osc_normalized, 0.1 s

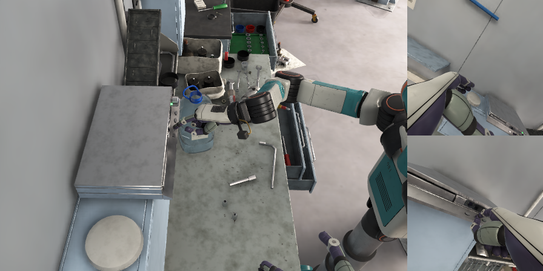R 620 -128 -6, 42 8 -90, 86 -34 37, 0, tips 33 78 95, 29 110 115, 6 29 74, -8 26 69, -19 28 64. L 445 335 274, 43 -85 -31, -89 -45 0, 93, tips 15 10 122, 21 -103 119, 4 -105 123, -13 -106 119, -28 -102 98. Camera 595 555 841, 0 -63 -78, -100 -2 1

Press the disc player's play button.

[-0.043, 0.001, 0.057, 0.000, 0.000, 0.000, 1.00, 0.000, 0.000, 0.000, 0.000, 0.000, 0.000, 0.000, 0.000, 0.000, 0.000, 0.000, 0.000, 0.000, 0.000, 0.000, 0.000, 0.000, 0.000, 0.000, 0.000, 0.000, -1.00, 0.000, 0.000, 0.000, 0.000, 0.000, 0.000, 0.000, 0.000, 0.000, 0.000, 0.000, 0.000, 0.000, 0.000, 0.000]
